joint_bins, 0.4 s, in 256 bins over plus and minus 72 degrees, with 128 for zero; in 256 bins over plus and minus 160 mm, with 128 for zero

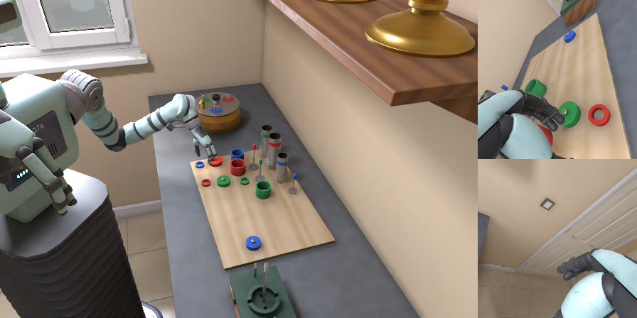R joints 124 67 -70 69 135 -121 73, 497 -262 632, 0 0 -100, 100 0 0, 81, tips 13 -10 103, 18 89 104, 3 90 105. L joints -12 22 42 119 90 -111 1, 282 469 91, 0 -1 -100, -97 23 -1, 45, tips 13 -10 105, 20 -68 106, 6 -69 106. Torso joints 353. Base. Camera 841 -446 920, -33 71 -62, 91 42 0

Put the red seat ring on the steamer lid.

128 128 128 128 128 128 128 255 128 128 128 128 128 128 128 128 128 133 121 115 127 118 130 118 145 128 128 128 128 128 128 128 128 128 128 128 128 128
